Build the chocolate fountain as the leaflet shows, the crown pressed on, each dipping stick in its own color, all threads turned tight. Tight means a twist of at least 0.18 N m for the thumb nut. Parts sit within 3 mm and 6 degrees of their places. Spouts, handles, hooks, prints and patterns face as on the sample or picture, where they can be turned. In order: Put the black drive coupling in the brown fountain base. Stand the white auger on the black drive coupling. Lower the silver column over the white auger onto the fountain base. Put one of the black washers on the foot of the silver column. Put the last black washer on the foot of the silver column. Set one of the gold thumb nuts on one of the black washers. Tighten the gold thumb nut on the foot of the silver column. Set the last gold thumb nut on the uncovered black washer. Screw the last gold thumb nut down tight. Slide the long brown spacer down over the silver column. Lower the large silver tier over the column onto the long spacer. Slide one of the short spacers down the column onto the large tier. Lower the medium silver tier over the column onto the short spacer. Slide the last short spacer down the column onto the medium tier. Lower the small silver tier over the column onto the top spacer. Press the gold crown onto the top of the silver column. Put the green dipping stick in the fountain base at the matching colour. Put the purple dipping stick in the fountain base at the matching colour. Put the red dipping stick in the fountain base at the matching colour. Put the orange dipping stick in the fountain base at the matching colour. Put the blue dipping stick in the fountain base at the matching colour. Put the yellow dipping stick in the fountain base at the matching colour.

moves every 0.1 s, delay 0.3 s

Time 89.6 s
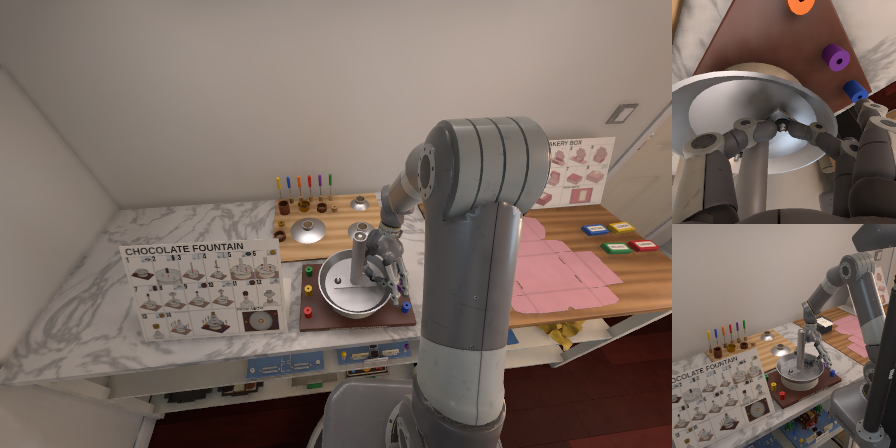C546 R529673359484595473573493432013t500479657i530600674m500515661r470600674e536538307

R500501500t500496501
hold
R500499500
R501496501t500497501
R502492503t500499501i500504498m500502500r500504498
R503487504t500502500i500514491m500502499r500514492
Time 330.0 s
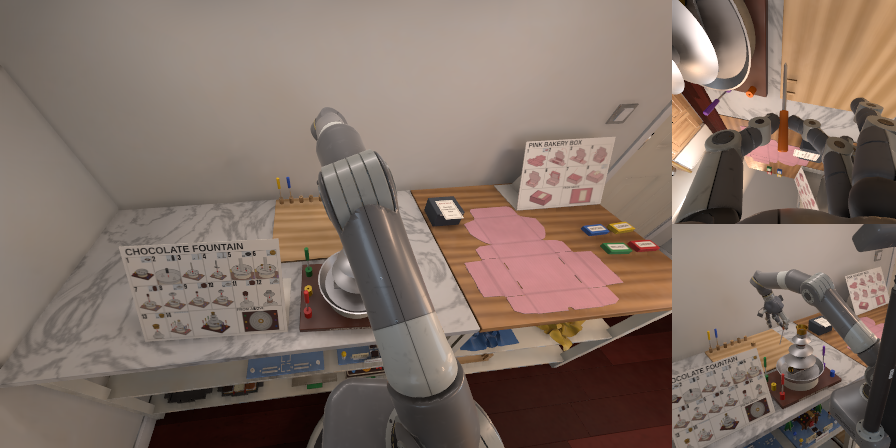C546 R523641410541590485494519598008t500483676i530596676m500514678r470595676e506559325

R531505467503519483500
R533507465503516485500
R531510468502511488500
R525514473501507492500
R517516482501504496500
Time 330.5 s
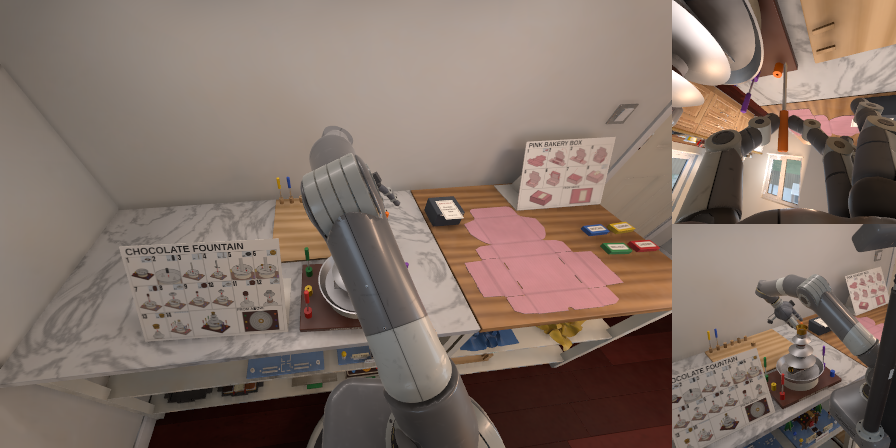C546 R539642393556576469538509592008t500483676i530596676m500514678r470595676e501559321

R508516491
R503515497
R500512500
R500507500
R500504500
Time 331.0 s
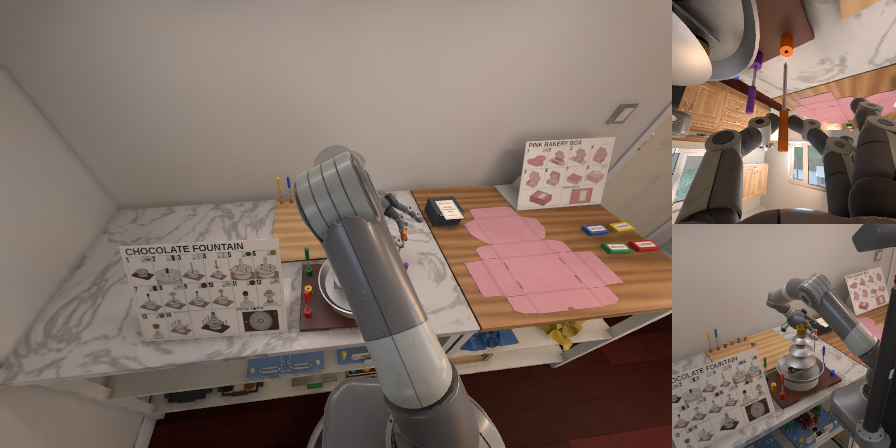C546 R550650381561570463550501586008t500483676i530596676m500514678r470595676e500557318

R500503500
R500501500
hold
hold
hold
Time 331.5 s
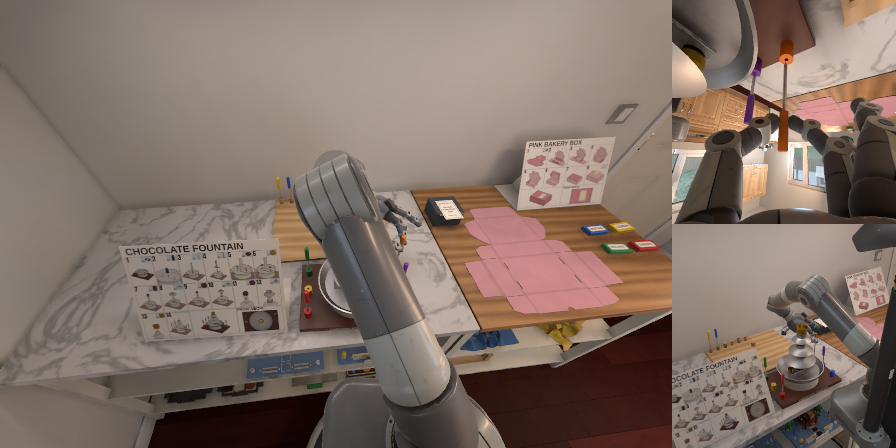C546 R550654381561570463550501586008t500483676i530596676m500514678r470595676e499558320

hold
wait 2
R500501499501500499500
R501501499501500498500
R501501499
R500502499
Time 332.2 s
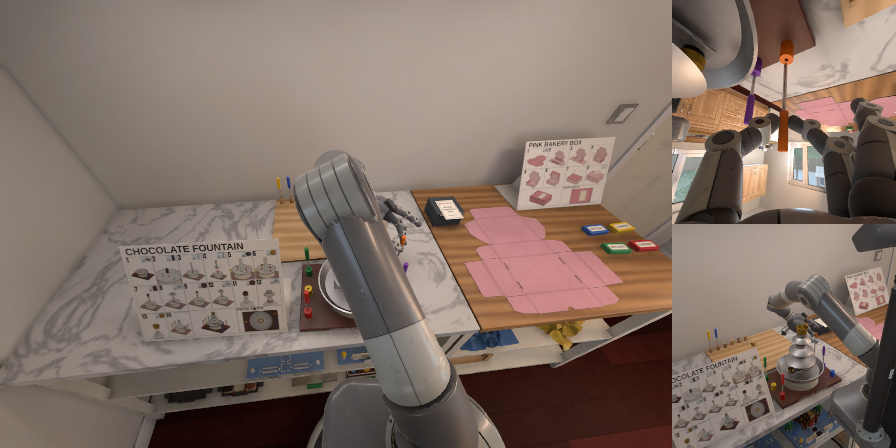C546 R551654381561570463550501586008t500483676i530596676m500514678r470595676e499558320

R500503500
R500504500
R500505500
R500505500
R500504500
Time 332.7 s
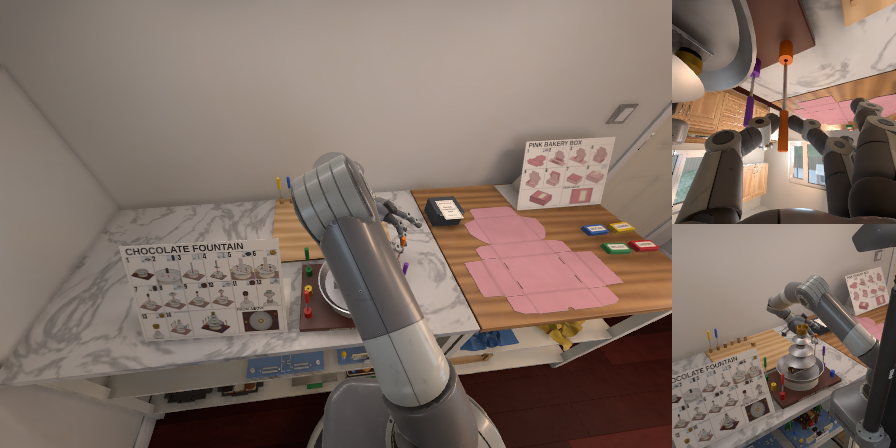C546 R551655380563569464550500586008t500483676i530596676m500514678r470595676e499559320

R500503500
R500502500
hold
hold
R500503500
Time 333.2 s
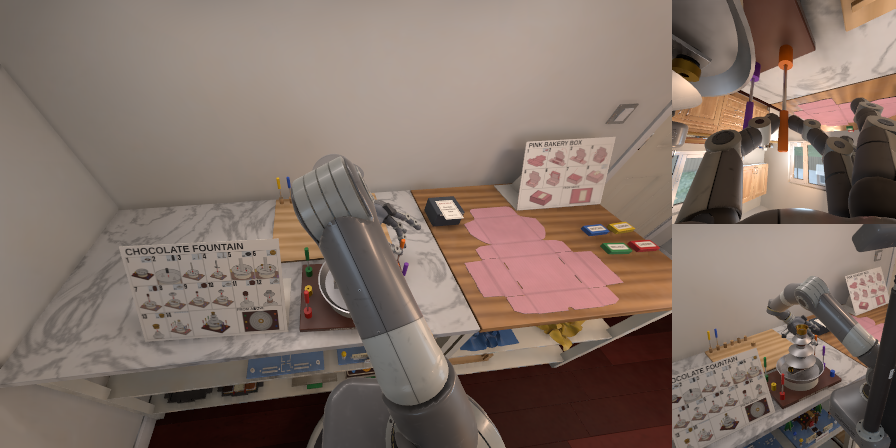C546 R551657380563569464550500586008t500483676i530596676m500514678r470595676e498560320

R500507500
R500510500
R500512499
R501510499
R501507500
R500505500
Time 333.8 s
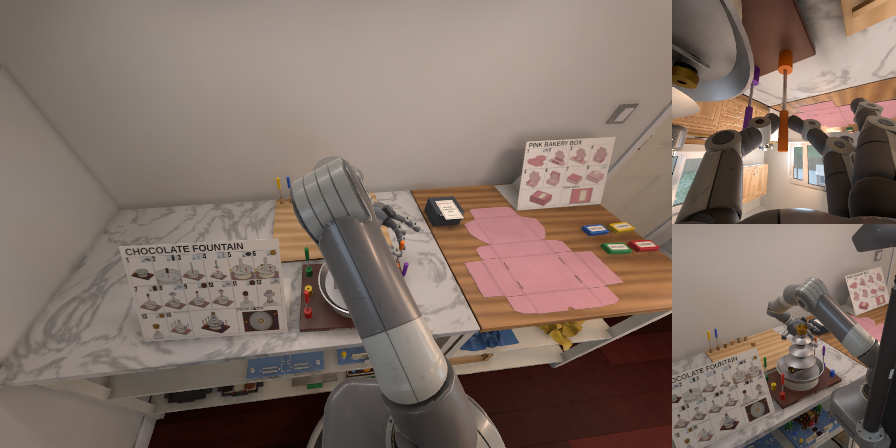C546 R551660380563569464550500586008t500483676i530596676m500514678r470595676e498561321

R500503500
R500501500
R500501500
hold
hold
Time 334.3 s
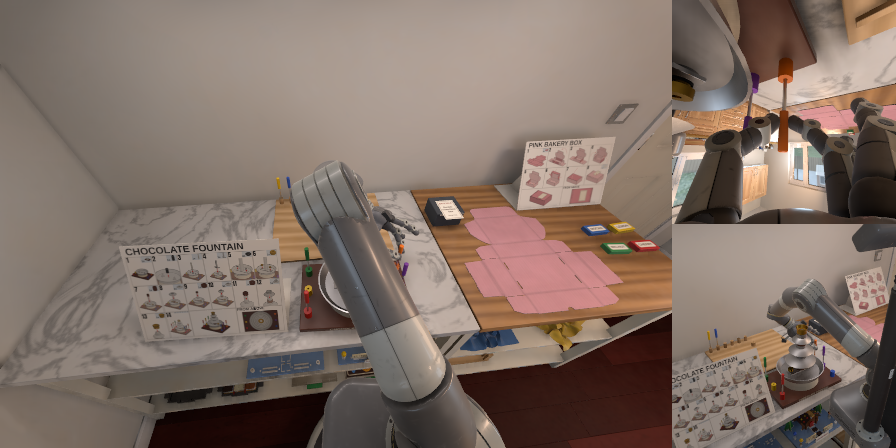C546 R551664380563569464550500586008t500483676i530596676m500514678r470595676e497563323

Rt500505498m500492497
Rt500499500m500499500
Rt500498500m500501500
Rt500497500m500503500
R498499501t500497500m500504500
R496495502t500493500i500508496m500508500r500509496
R493491504t500494500i500517490r500517491
R490488506i500517490m500504500r500521487
R484482510i500516489r500518487
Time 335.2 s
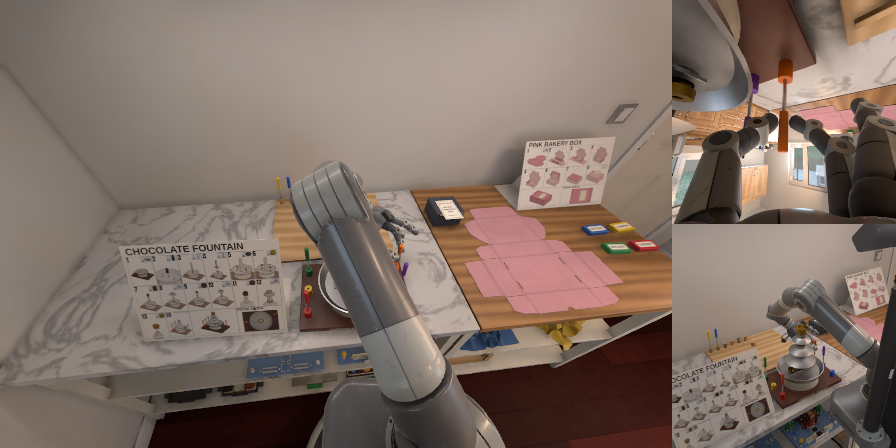C546 R550664381563569464550500586015t500480676i530596676m500518678r470595676e497563323

R478477514500499500500i500514490r500512491
R471478520499496503500i500510492r500508493
R465482527497493507500i500506495r500505496
R463486530496488512500i500503497r500502498
R464489531496483516500r500504496
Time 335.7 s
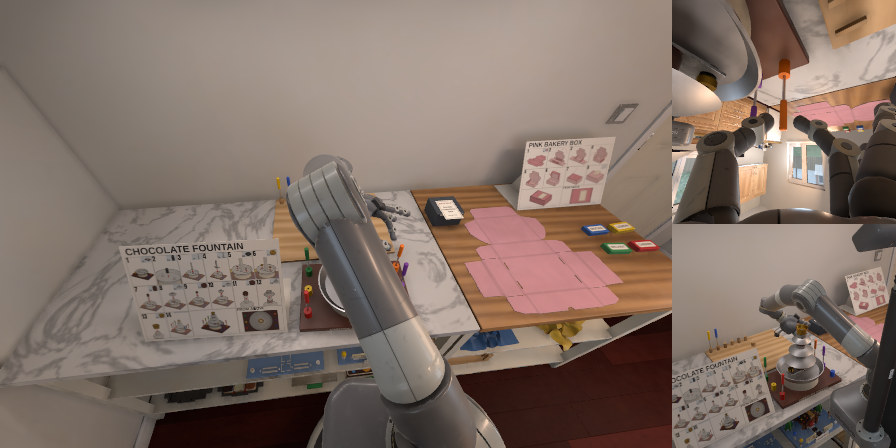C546 R541654386563570465549500587026t500474676i530620661m500523678r470621660e496563322

R469490528496480517500r500503497
R473493525497478517500
R475495523498477517500r500504496
R477495521499477516500
R478496520499476515500
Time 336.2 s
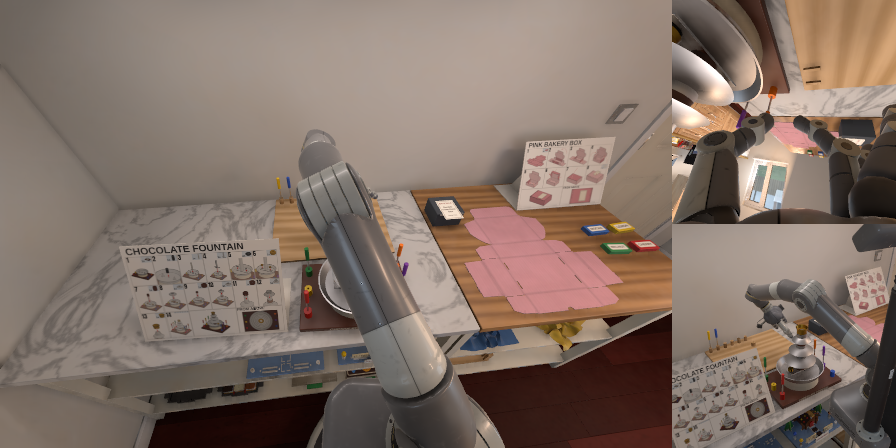C546 R521648403552582476519516597026t500474676i530624657m500523678r470622660e499564325

R480496519500475514500r500503497
R480497518502475513500
R481497518503475513500
R481498518504474512500
R482498518505474511500r500503497
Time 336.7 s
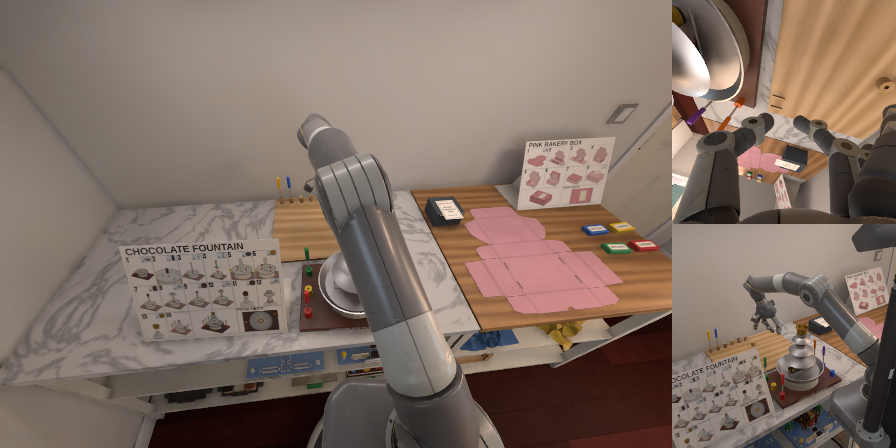C546 R509646414533594494469517593026t500474676i530624657m500523678r470621660e506560325

R482498516506474509500
R481498517507474508500
R481499517508474508500r500503497e511492496
R482499518509474507500
R481499517510474506500r500503497
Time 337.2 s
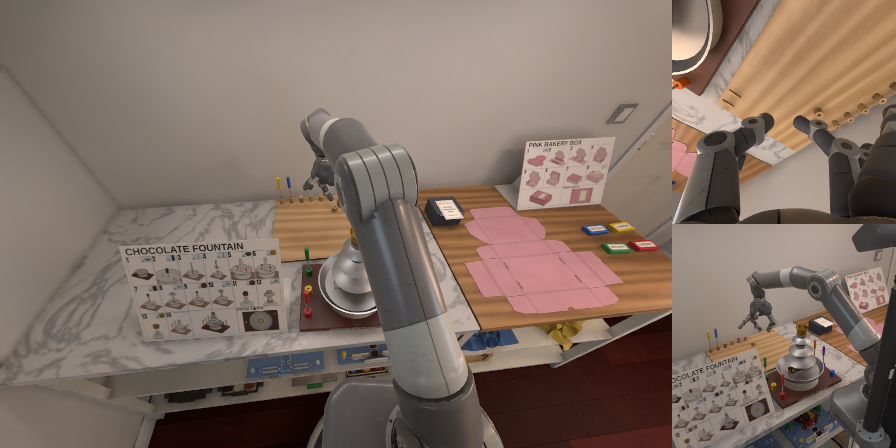C546 R497644425513598513426501567026t500474676i530624657m500523678r470620661e513555323

R482500518511474505500r500503497
R481500519513475504500r500503497
R480500519514475503500r500503497
R479500519515475502500r500503497
R478502521515476501500r500504496
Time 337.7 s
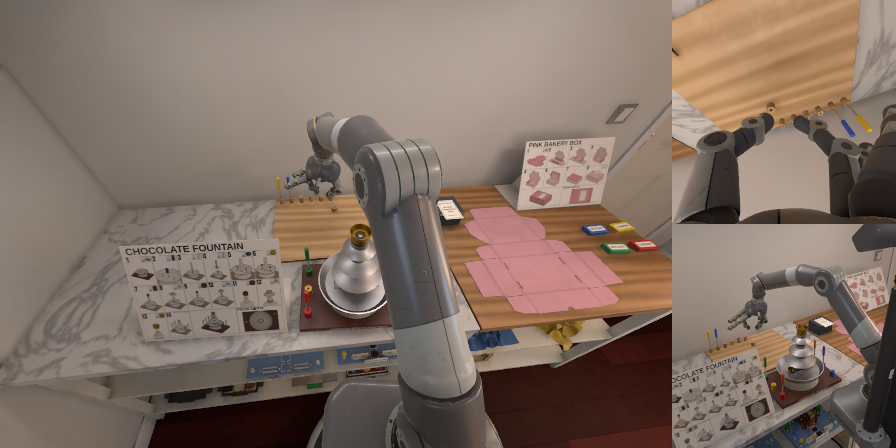C546 R486644435492595531404484521026t500474676i530624657m500523678r470618663e519552323

R476502523516477500500
R474503525517478499500r500506495
R471503528518479499500
R470505530517481499500
R472507529514486499500r500505496
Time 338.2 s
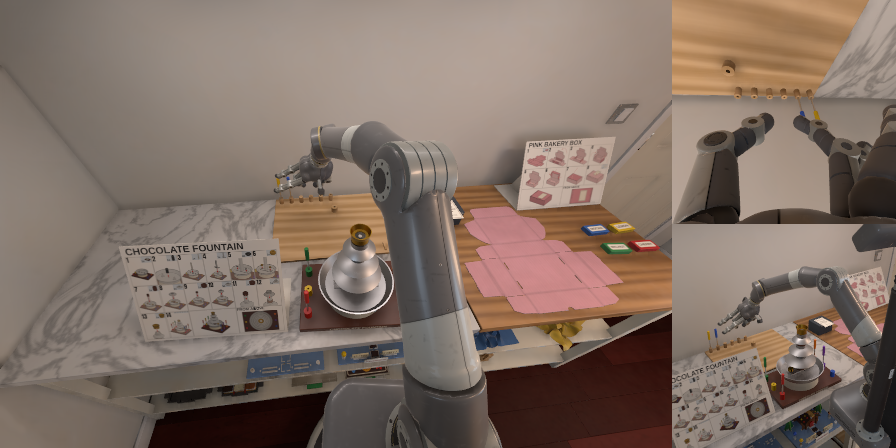C546 R473644447472583548405485471026t500474676i530624657m500523678r470615665e526554327

R474508526510491499500r500505496
R479508520507494500500r500505496
R485509515504497500500r500504496
R491508511r500503497
R494507507
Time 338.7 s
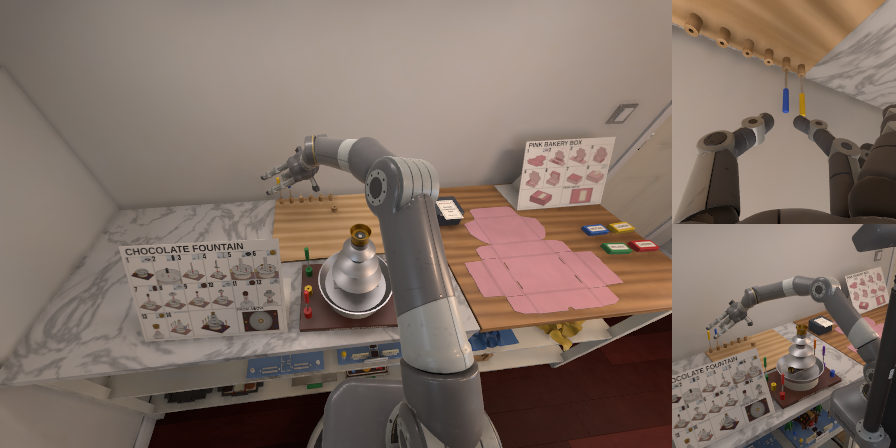C546 R458647463460572557417498444026t500474676i530624657m500523678r470621660e527567337

R496506504
R498504503
hold
hold
hold
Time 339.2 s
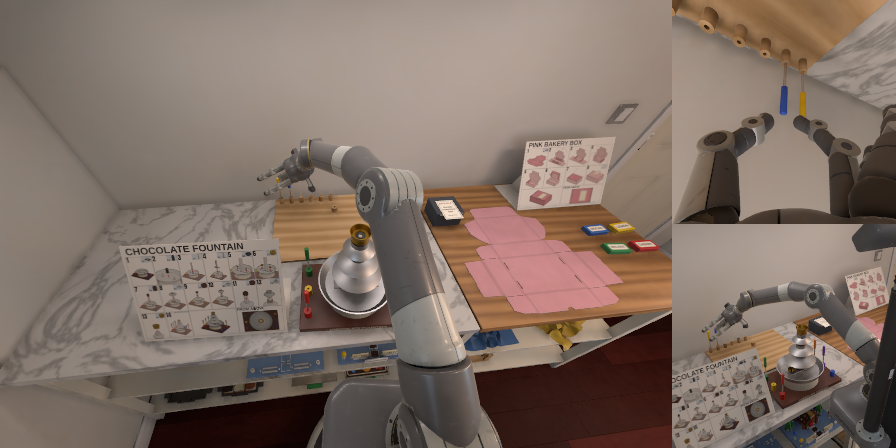C546 R453651468460571558418500443026t500474676i530624657m500523678r470624657e524575342

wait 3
R499503502
R497506505
R494510508
R493513510
R493513510
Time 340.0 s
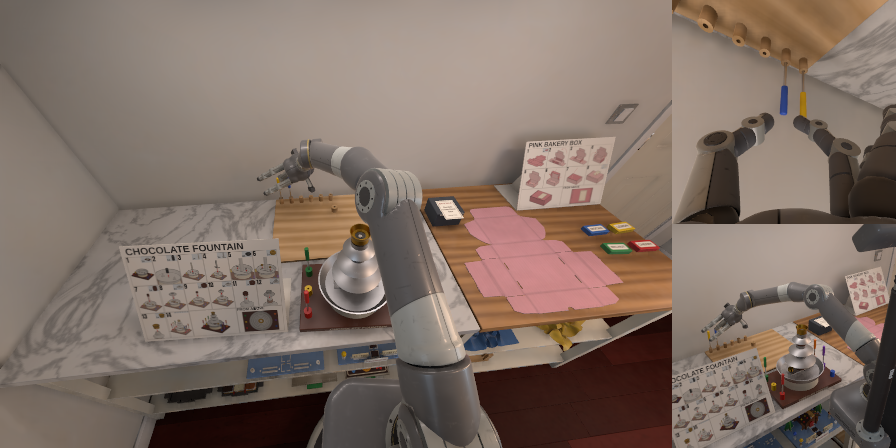C546 R453651468459570558418500443026t500474676i530624657m500523678r470625657e523577343

R494511509
R495507507
R497505505
R499504503
R499502502
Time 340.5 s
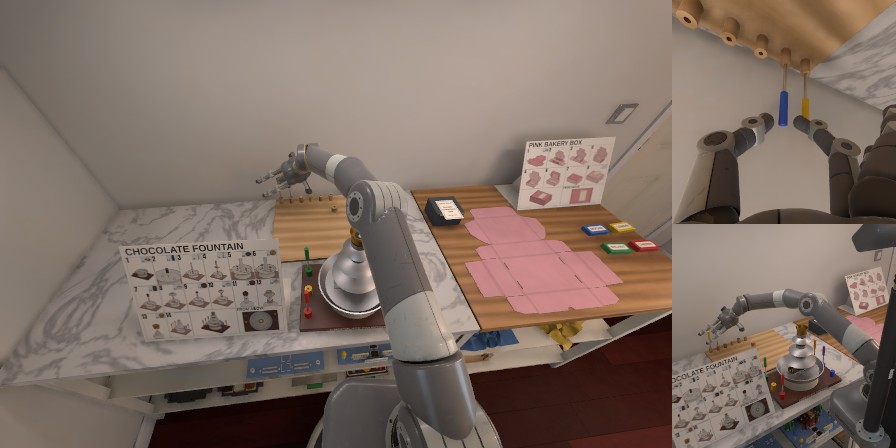C546 R450658473459571558418500443026t500474676i530624657m500523678r470625657e519586346

R499501501
R499501501
hold
R500500500
hold
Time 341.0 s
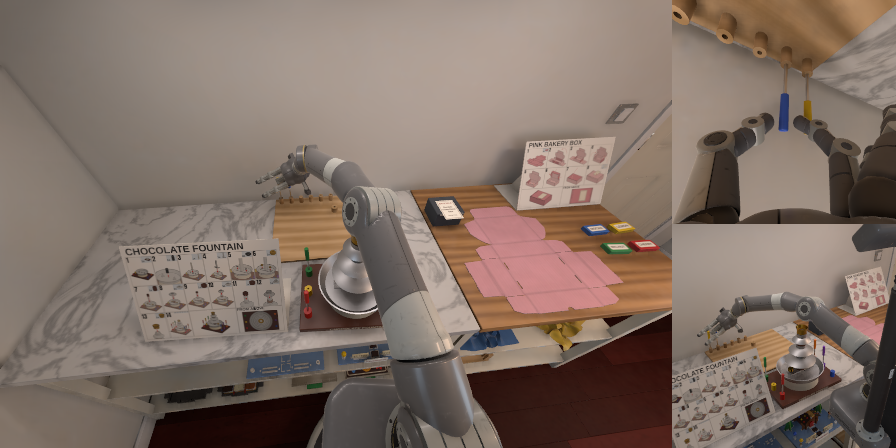C546 R448660475459571558418500443026t500474676i530624657m500523678r470625657e517590347

hold
Rt500504500m500495500
Rt500505500
Rt500505500m500495500
Rt500505500m500495500
Rt500505500m500495500
Rt500505500m500495500
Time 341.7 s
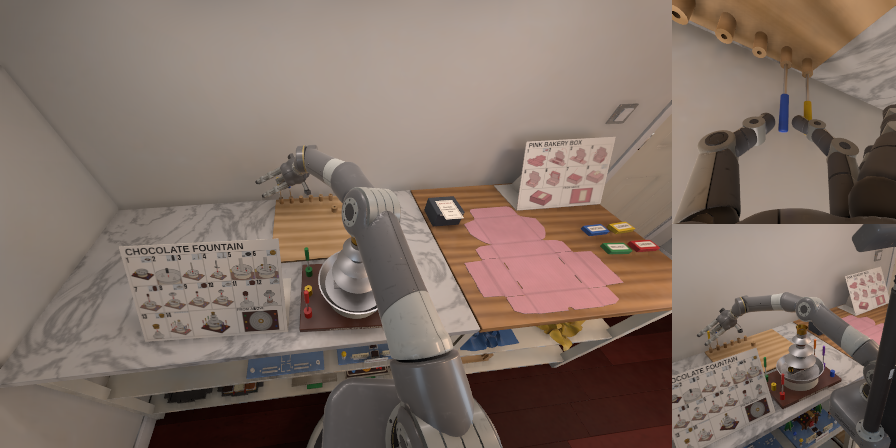C546 R448660475460570558418500443020t500477676i530624657m500520678r470625657e517591347

Rt500502500m500498500
Rt500503498i500499501m500494497r500499501
Rt500506497i500494505m500488495r500493506
Rt500509496i500493506m500484493
Ri500492506m500486494r500492506
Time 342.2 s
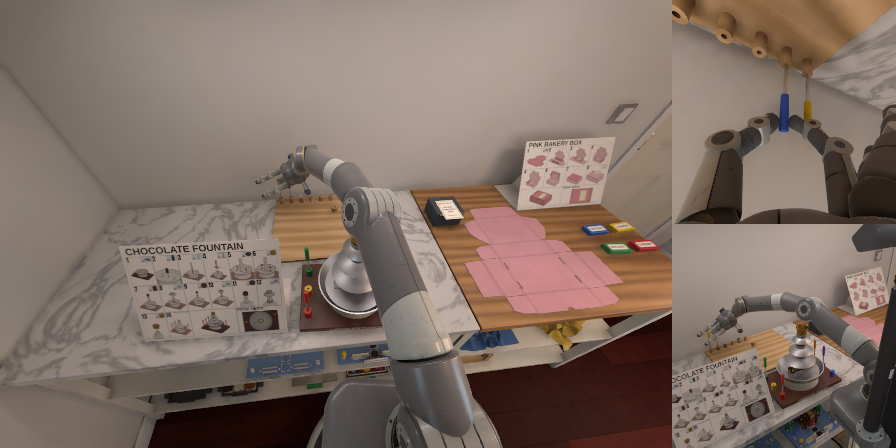C546 R448660475460570558418500443011t500482676i530624657m500516679r470625657e517591347

R500497500i500492506m500486494r500492506
R500493500t500509497i500492506r500492506
R500486500i500492505r500492505
R501480499i500492505r500492505
R503474496i500492505r500492505
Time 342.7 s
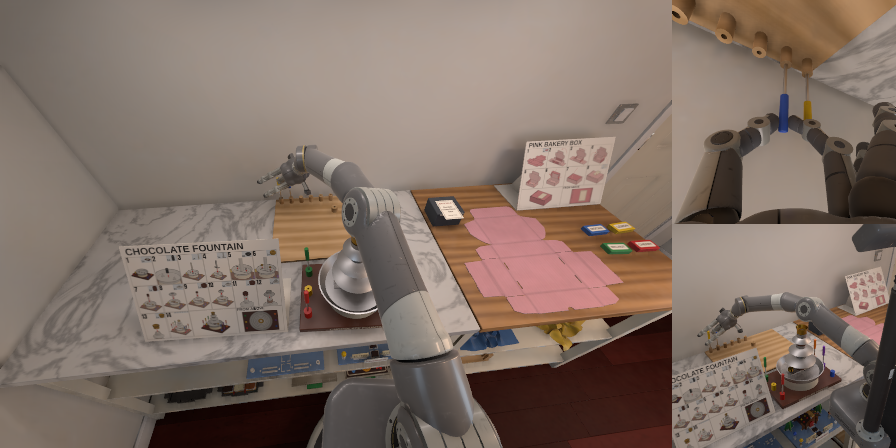C546 R448659475459571558418500443008t500482675i530615664m500514678r470615664e517590347

R507470492498500499500i500492505r500492505
R515467482495502499500i500492504r500492505
R523466472492504500500i500492504r500494503
R530464464487508500500
R533465460482512500500
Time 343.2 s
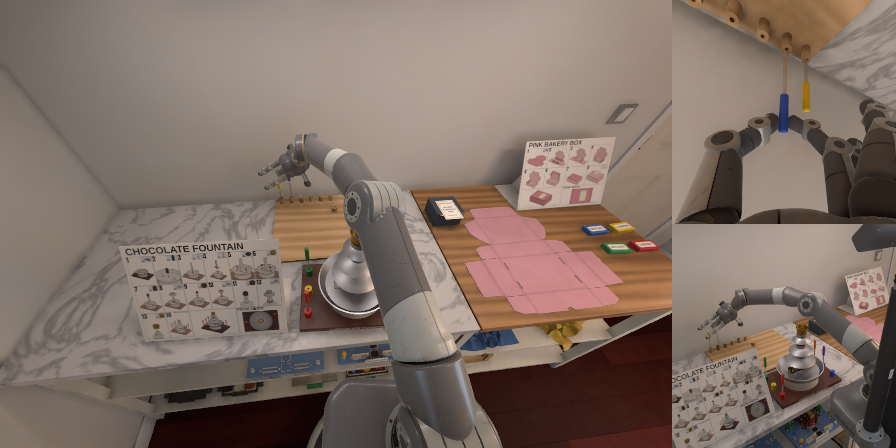C546 R450648474460571558418500443008t500482675i530603672m500514678r470603672e518584345

R533466459479516500500i500498501r500498500
R535467459477520500500
R536468459477524500500
R535470458477527500500
R534472458478529500500
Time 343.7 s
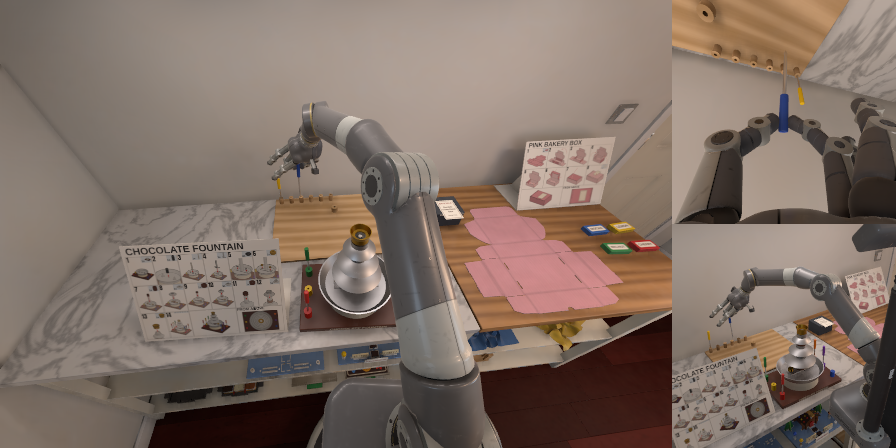C546 R466629454469584544409486462008t500482675i530596676m500514678r470597676e525561332

R534474460480531500500
R533476461482532499500
R531478462484532498500
R530480463486532498500
R530481464488533497500
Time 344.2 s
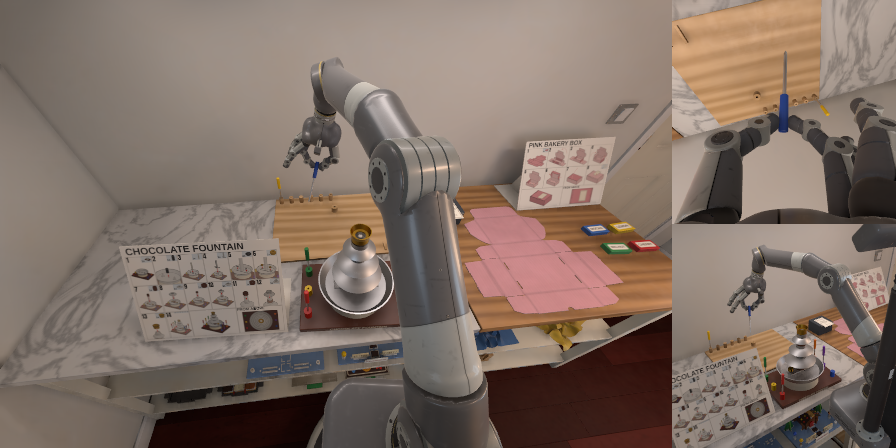C546 R486613431484597521404480519008t500482675i530595676m500514678r470595676e525550322

R531482464488533496500
R530484464489533496500
R530486464490533495500
R531487463490533494500
R531488463490533493500
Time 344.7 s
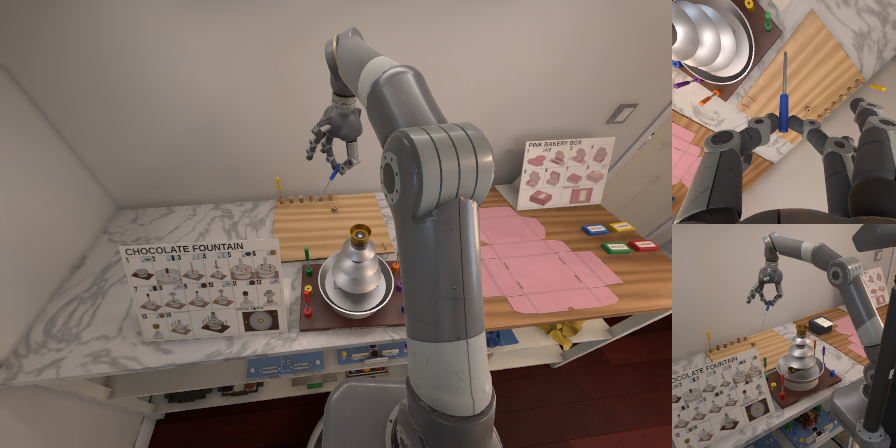C546 R503601410494600504434494575008t500482675i530595676m500514678r470595676e527541311

R531491463489533491500
R531494461489532489500
R532496460489532487500
R534501458489532485500
R534507458489531483500
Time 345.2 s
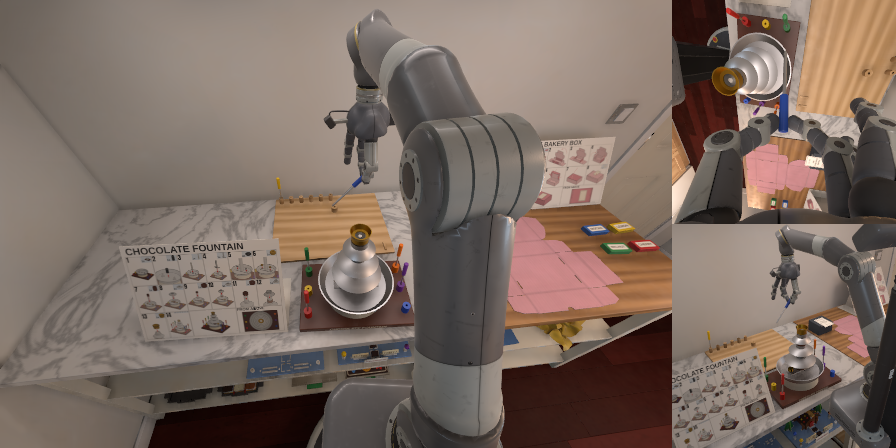C546 R520595389503599487493513599008t500482675i530595676m500514678r470595676e529535300

R534515457488530481500
R534524456488528479500
R530535460489525479500
R526545466490522479500
R520553473491518480500e489508517
